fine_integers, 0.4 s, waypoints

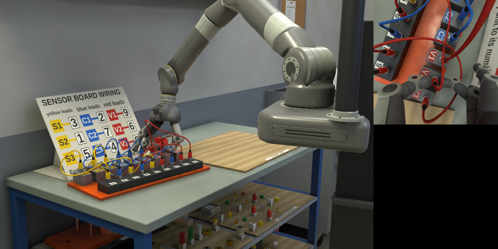R 600 -169 58, 1 26 -97, 100 -5 0, 10, tips 0 -19 158, 30 96 176, 0 14 159, -30 96 176. Base. Camera -159 1385 506, 38 -90 -20, -92 -39 1
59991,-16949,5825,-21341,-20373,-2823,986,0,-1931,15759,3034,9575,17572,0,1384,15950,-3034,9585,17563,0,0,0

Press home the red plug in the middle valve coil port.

59949,-16830,4818,-21329,-20341,-2807,0,0,-720,15133,3034,9486,17601,0,-502,14922,-3034,9521,17584,1,-1,3
